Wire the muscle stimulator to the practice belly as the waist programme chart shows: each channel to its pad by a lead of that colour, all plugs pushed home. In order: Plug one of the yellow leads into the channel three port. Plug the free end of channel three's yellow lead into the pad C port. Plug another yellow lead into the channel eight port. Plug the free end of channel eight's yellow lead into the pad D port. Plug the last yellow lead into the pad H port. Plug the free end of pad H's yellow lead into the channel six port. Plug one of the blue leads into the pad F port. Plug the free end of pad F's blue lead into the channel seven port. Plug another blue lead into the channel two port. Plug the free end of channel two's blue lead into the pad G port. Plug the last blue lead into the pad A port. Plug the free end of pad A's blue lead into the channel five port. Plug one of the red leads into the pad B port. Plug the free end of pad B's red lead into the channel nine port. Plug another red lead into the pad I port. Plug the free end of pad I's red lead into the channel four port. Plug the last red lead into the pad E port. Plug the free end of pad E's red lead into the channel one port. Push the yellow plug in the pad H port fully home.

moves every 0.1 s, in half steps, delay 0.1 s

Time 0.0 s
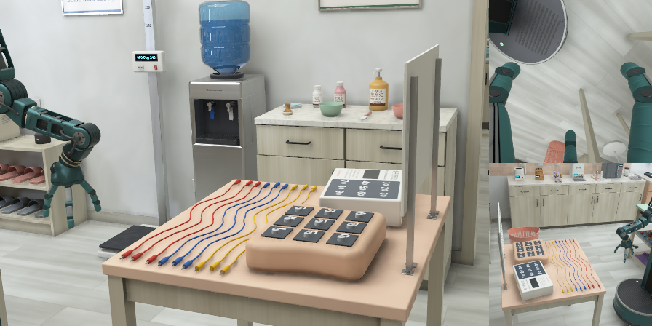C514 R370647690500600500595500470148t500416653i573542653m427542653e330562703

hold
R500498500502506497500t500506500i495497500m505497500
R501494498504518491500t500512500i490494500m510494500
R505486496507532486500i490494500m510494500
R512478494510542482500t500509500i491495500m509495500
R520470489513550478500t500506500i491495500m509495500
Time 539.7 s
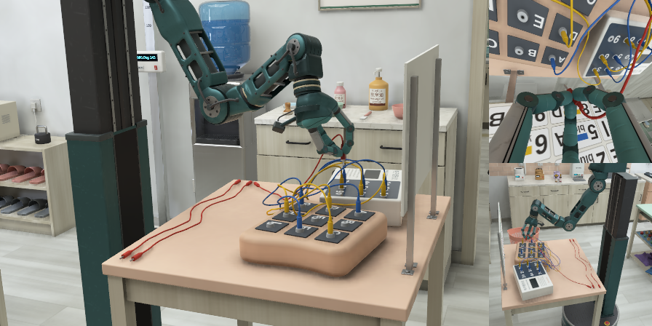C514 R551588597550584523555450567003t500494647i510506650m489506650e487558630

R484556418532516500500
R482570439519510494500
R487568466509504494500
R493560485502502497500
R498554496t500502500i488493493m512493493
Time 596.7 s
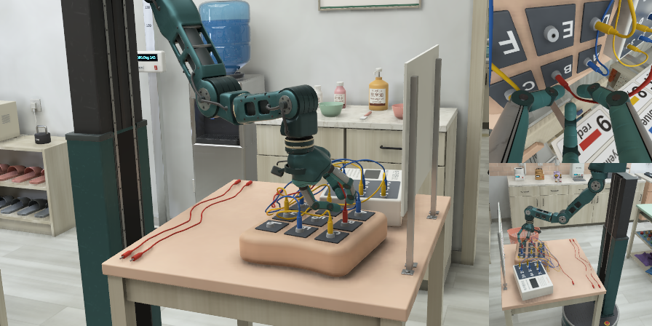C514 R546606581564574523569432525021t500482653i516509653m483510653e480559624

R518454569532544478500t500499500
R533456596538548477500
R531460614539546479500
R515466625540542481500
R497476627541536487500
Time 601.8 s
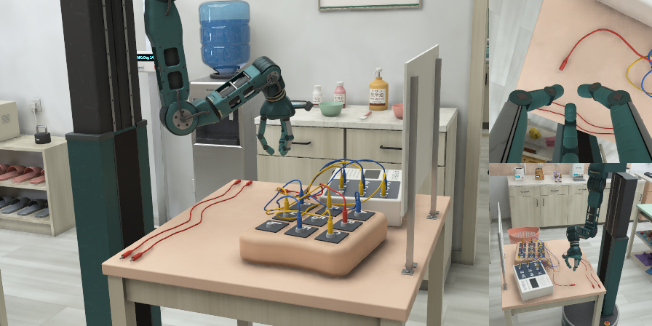C514 R521603700501600501456501410024t500480653i518510652m482510652e456574666

R500452500
R500474500
hold
hold
R500500500
Rt500499500
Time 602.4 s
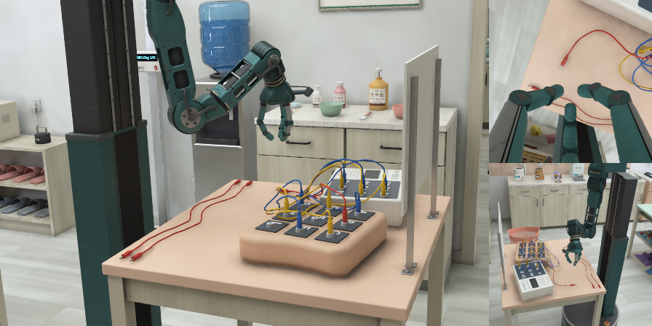C514 R521596700500600500456501410024t500480653i518510652m482510652e459574667

Rt500491503i508504503m492505503
Rt500471506i526515506m474515506
Rt500454503i544525503m456525503
Rt500447497i547527497m453527497
Rt500464495i534519494m466520494
Rt500479495
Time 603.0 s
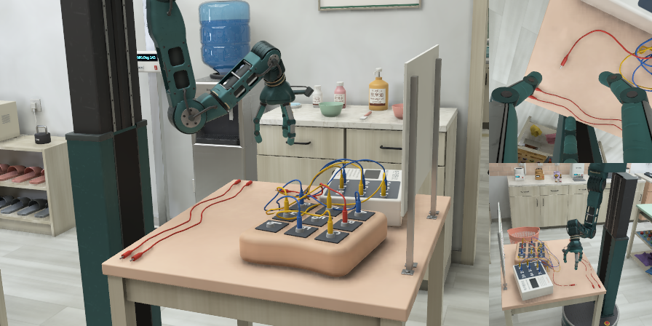C514 R521596700500600500456500410126t500428656i562536656m438536656e459574667

Rt500491498
hold
hold
Rt500514500i495497500m505497500
Ri490494500m510494500
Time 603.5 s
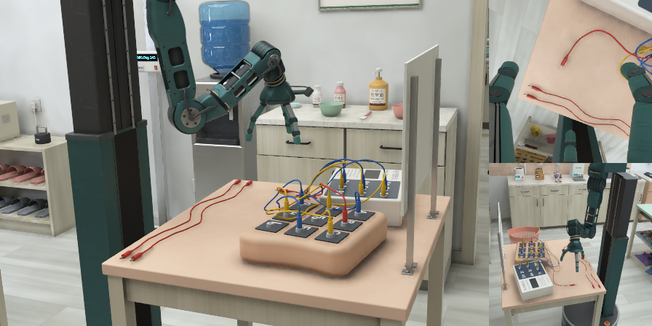C514 R521596700500600500456500410148t500414653i573542653m427542652e459574667

Ri490494500m511494500
Rt500507499i491495500m510494500
Rt500505500i491495500m510494500
Rt500505500i490494500m510494500
Rt500505500i490495500m510494500
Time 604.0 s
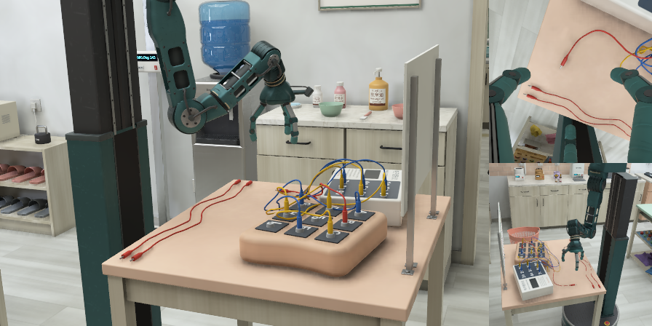C514 R521596700500600500456500410114t500432653i556532653m445532653e459574667

Rt500507500i490494500m510494500
Rt500508500i490494500m510494500
Rt500508500i490494500m510494500
Rt500508500i490494498m510494497
Rt500508500i490494493m510494492
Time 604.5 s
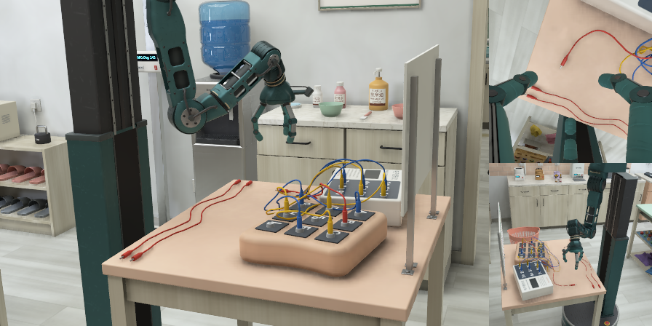C514 R521596700500600500456500410087t500442653i543525653m458524652e459574667

Rt500508500i490494489m510494488
Rt500509500i489494486m511494487
Rt500512494i490494490m510494491
Rt500512490i490495494m509495495
Rt500511487i491495498m508495498
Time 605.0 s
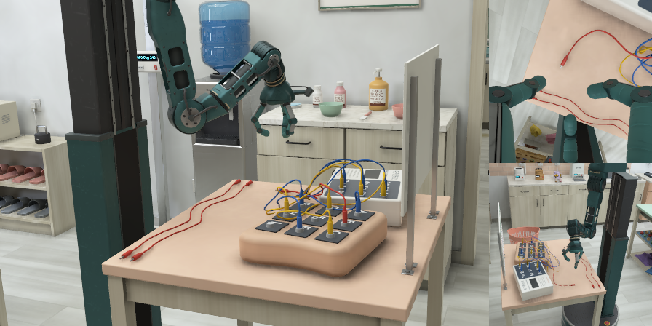C514 R521596700500600500456501410052t500457650i526515638m474515637e459574667

Rt500511488i495497499m505497499
Rt500510493i495497500m504497500
Rt500508497m503498500
Rt500506499
Rt500505500
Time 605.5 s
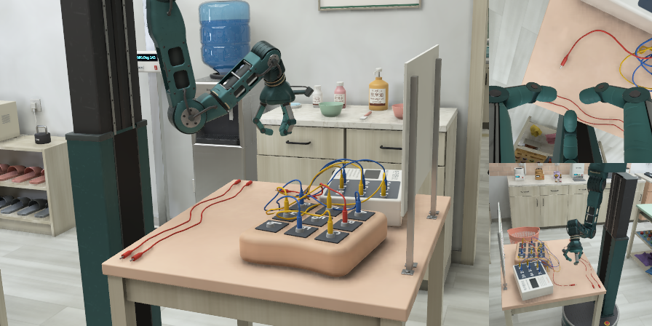C514 R521596700500600500456501410030t500473637i518511637m482511636e459574667

Rt500506500
Rt500502499i498499498m502499499
Rt500504498i494497497m505497497
Rt500500499i499499500m501500500
Rt500501501i501501501m498501501
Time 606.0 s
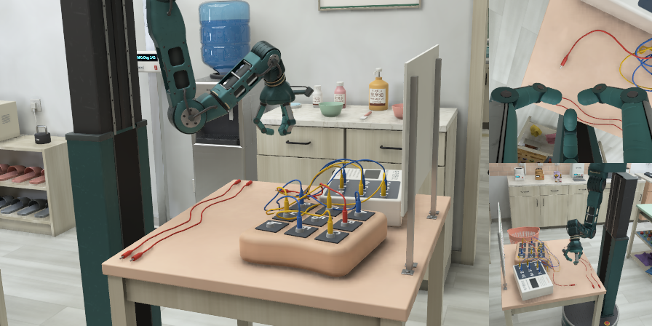C514 R521596700500600500456500410020t500479635i515509635m485509635e459574667

hold
Rm498501501
hold
hold
hold
R501530506
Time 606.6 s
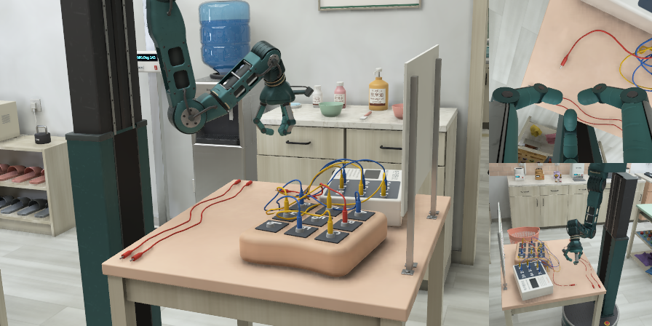C514 R521596700500600500456500410024t500479637i517510636m483510636e459574667

R503560509
R505574511
R505574511500500500500
R505574511
R504574508
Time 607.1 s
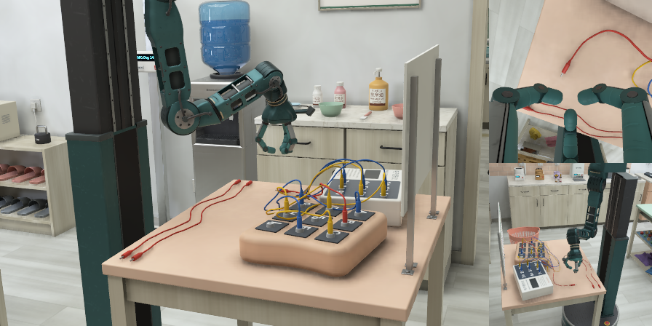C514 R522614703500600500456500410024t500479637i517510636m483510636e455574665

R503572507
R503572507
R502572504
R502570501
R500554500
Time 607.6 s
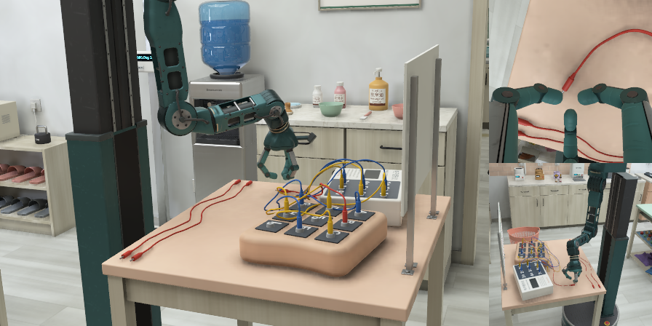C514 R522634704499600500456500410024t500479637i517510636m483510636e453574665

R500538500
R500524500
R500520500
R500516500
R502514501t500503500i498499500m502499500
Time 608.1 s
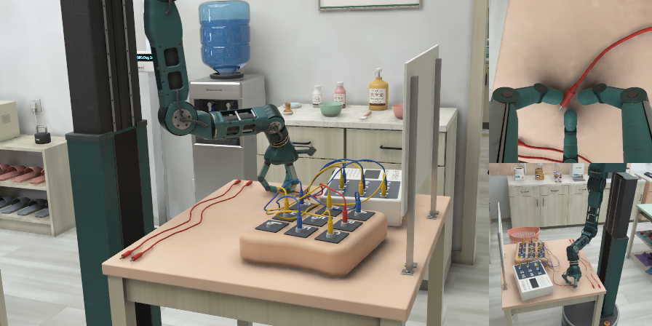C514 R522641704500600500456500410024t500479637i517510636m483510636e454574665

Rt500506500i496498500m504498500
hold
R498504499t500504500i496498500m504498500
Rt500499500i500500501m500500501
Rt500501499i498499499m502499499
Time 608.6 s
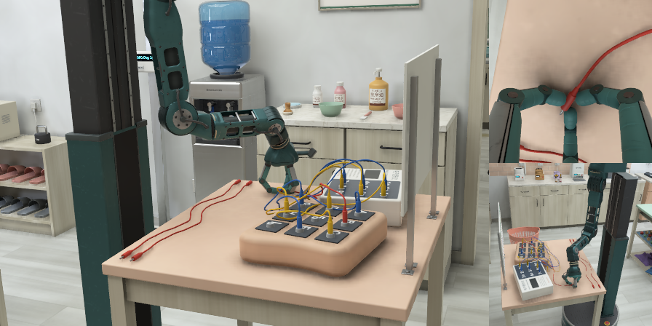C514 R523642704500600500456500410015t500484636i514508636m486508636e454574665

Rt500502498i496498497m504498497
hold
Ri497498498
Ri498499499m503498499
Ri499499500
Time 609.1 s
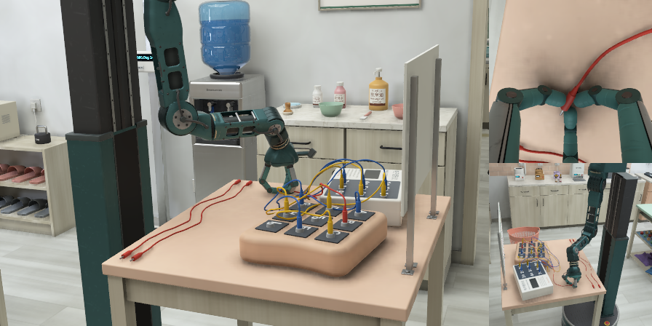C514 R523642704500600500456500410013t500484635i512507635m487508635e454574665

R498498499
R498494499
R500484500i499499500m501498499
R500476500t500502499i500499500m501499499
R500470500i500499500m501499499
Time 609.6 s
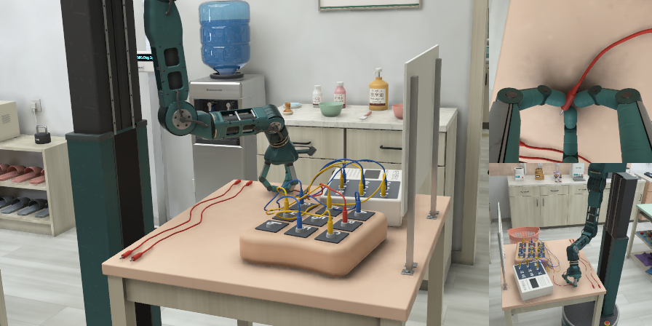C514 R522639704500600500456500410013t500484636i512507635m487508636e453574665

R500468500i500499500m501498499
R500478500i500499500m501498499
R500492500i500499500m501498499
Ri500499499m501498499
Ri500499499m501498499
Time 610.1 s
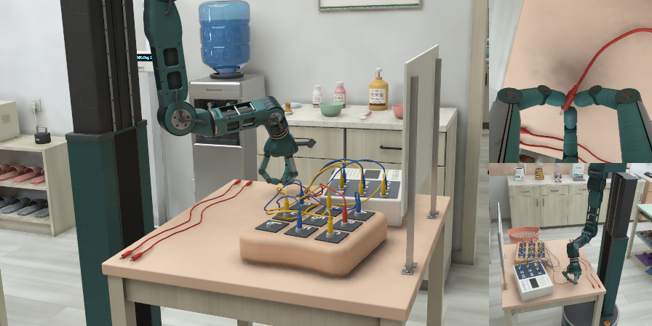C514 R522635704500600500456500410014t500484636i512507636m487508636e453574665

R500498500i500499499m501498499
R500494500495488497500i500499500m501498499
R499490502490474490500i501499500m501498499
R497488501487462484500i501499500m501498499
R497490501485454483500i501499500m501498499
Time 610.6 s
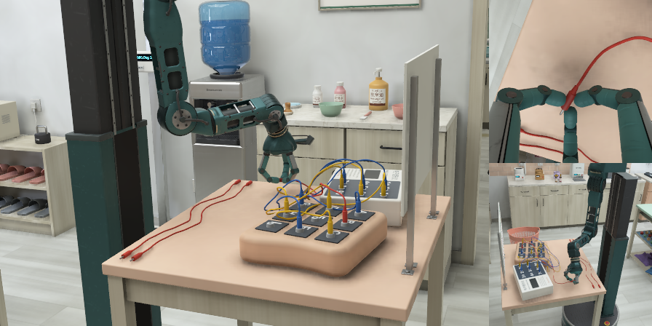C514 R522633704507600495471497404014t500484636i513507635m487508636e452574665

R496492499484452481500t500503499i500498500m501498499
R496492499484452481500i500498500m501498499
R497494498484452481500i500498500m501498499
R498496499484450481500i500498500m501498499
R497498498484452481500i500498499m501498499
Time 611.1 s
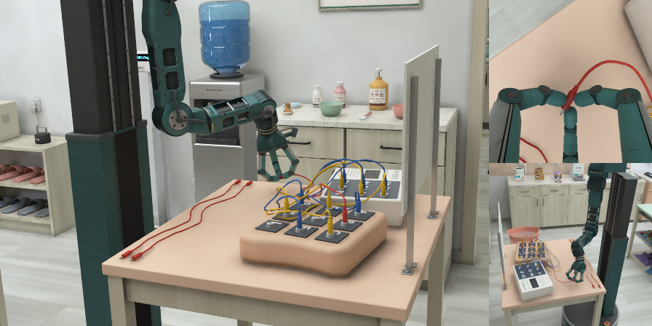C514 R522631704529595488514483402013t500485636i513507636m487508636e450574664

R497498498484452481500i500498499m501498499
R498498496484452481500i500498499m501498499
R498498496484452481500i500498499m501498499
R497498498484450481500i500498499m501498499
R499500497484450481500i500498499m501498499
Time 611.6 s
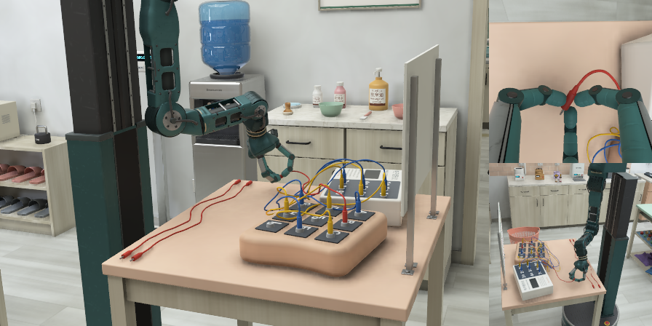C514 R522630703551585493553462424013t500485636i513507636m487508636e445574661

R498500496484452481500i500498499m501498499
R498500496483452483500i500498500m501498499
R498498496483452483500i500498500m501498499
R498500499483450483500i500498500m501498499
R498500499481450482500i500498499m501498499
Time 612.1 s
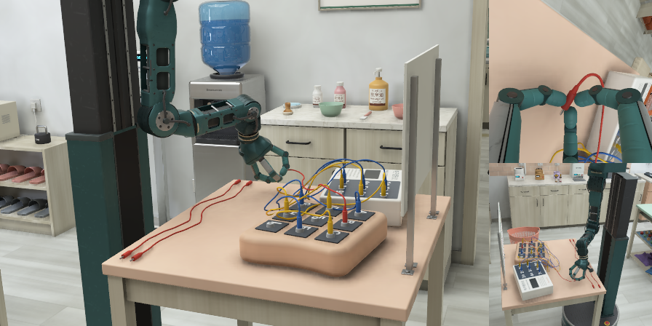C514 R522630703564577505571444456013t500485636i513507636m487508636e441574658

R498500496480452484500i500498499m501498499
R498498496480452486500i500498499m501498499
R498498499480450486500i500498499m501498499
R498498499480450486500i500498499m501498499
R498500499480452486500i500498499m501498499
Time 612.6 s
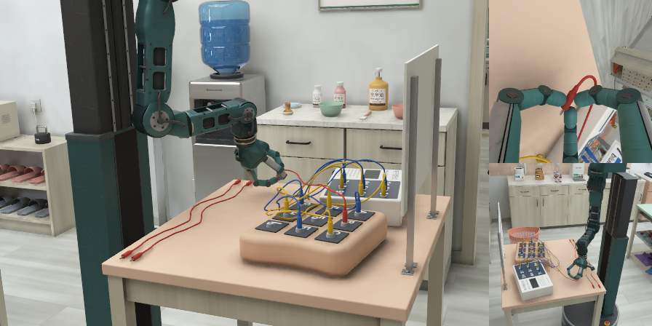C514 R522629703568570523572430501013t500485636i513507636m487508636e438573657

R498500499479452488500i500498500m501498499
R498500499478450490500i500498500m501498499
R498498499480450491500t500503498i500498500m501498499
R498498499480450491500i499497499m501497499
R498500499478452490500t500504498i498497499m502497499
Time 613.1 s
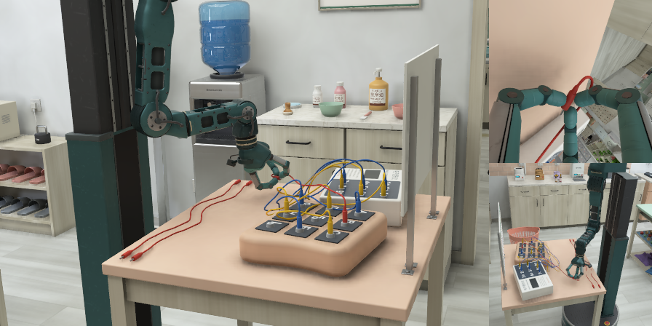C514 R521629703560569540554428544013t500485636i513507636m487508636e437573657

R498500499478452490500t500503499i496498498m504498498
R498500499477450491500
R498498499479454492500
R500500500486472495500t500504498m504498498
R500500500496490499500m503498498
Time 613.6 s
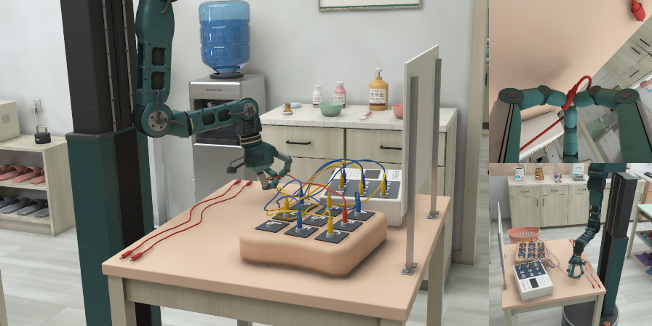C514 R520629703548573548526436572012t500484636i512507636m488507636e438574658

Rt500503499i498499499m502499499
R500500500500500500500
hold
R500500500496490499500
R500500500488472496500
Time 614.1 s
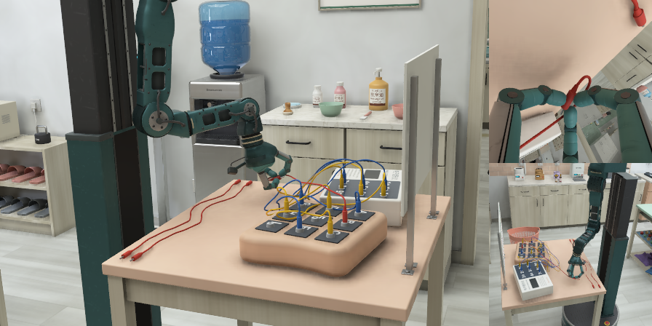C514 R520629702546574549523437574012t500484637i512507636m488507636e439574658

R500500500480458494500
R499500497476452493500
R499498497475450495500t500504498i497498498m503498498
R499498497476450496500
R499500497476450496500i496498497m504498497
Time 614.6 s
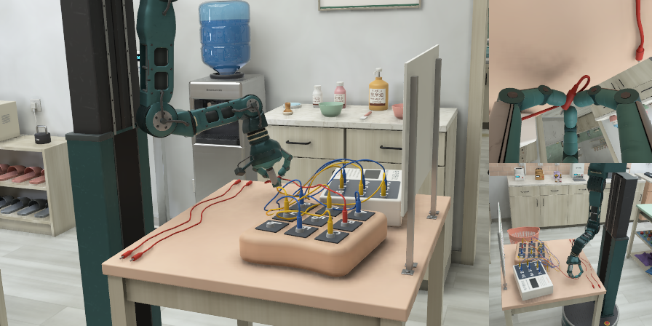C514 R520629702529582549485453587012t500485637i512507636m488507636e441574659

R501502498476452496500
R501502498476452496500
R499502497476452496500m504498498
R499502497476452496500
R501502498475450495500
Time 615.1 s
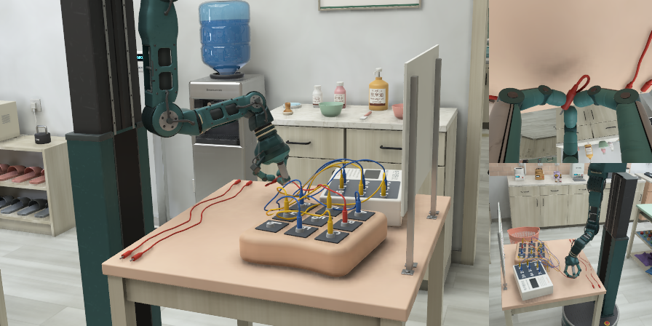C514 R519630701512591539445473579012t500484637i511507636m488507636e445574661

R500504500476450496500
R500504500475452497500
R501506498475452497500i497498498m503498498
R500508500476452496500i498499498
R500510500476452496500
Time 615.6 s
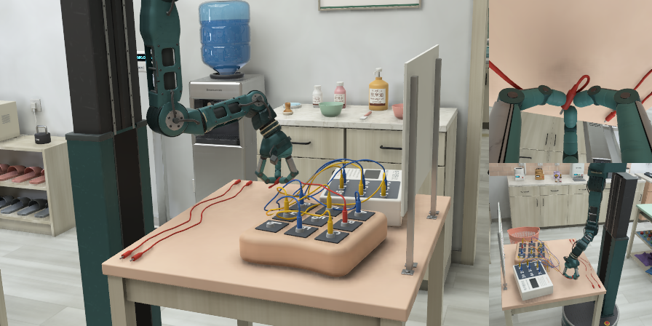C514 R519632700502598520415491551012t500484637i511507636m488507636e447574662

R500512500475452497500
R499514502478454497500
R499514504481460496500
R499516502487472498500i497498498
R500522500493486500500
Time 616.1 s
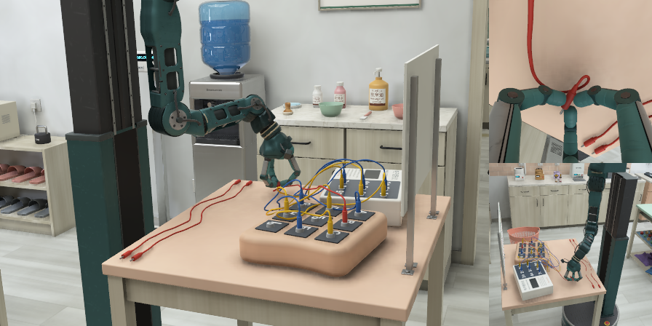C514 R519635700500600501401500517012t500484637i512507636m488507636e449574663

R500526500i498499498
R500524500
R500518500
R500512500
R500508500t500502499i499499499m501499499
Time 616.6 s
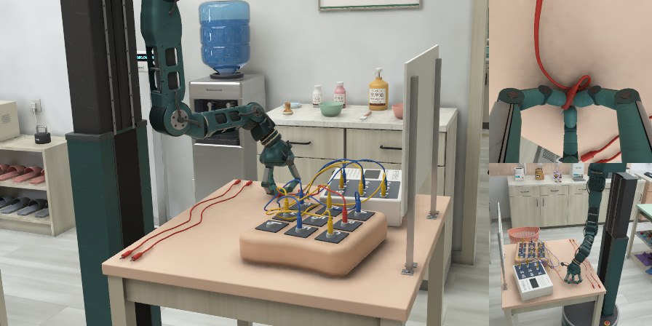C514 R519641700500600500401500515012t500484637i512507636m488507636e449574663

Rt500501500i500500501m501500500
Rt500499500i501501501m499500500
Rt500498500i502501500m499501500
Rt500497500i502501500m498501500
Rt500497500i503502500m497502500
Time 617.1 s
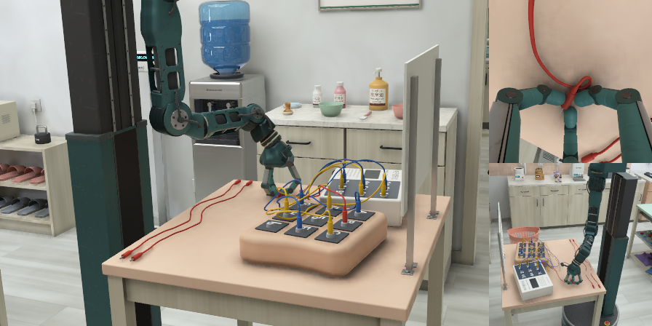C514 R519641700500600500401500515016t500482637i513508636m486508636e449574663

Rt500496500i504502500m496502500
hold
Rt500497500
hold
R500496500t500500499
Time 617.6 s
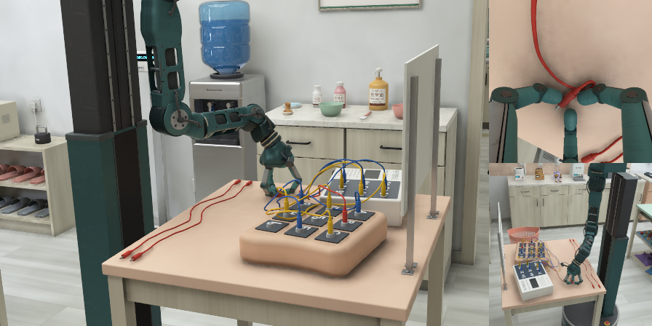C514 R519641700500600500401500515024t500478637i517510636m483510636e449574663

R500484500t500501500
R500468500t500502500
R500450500
R500450500
R500472500
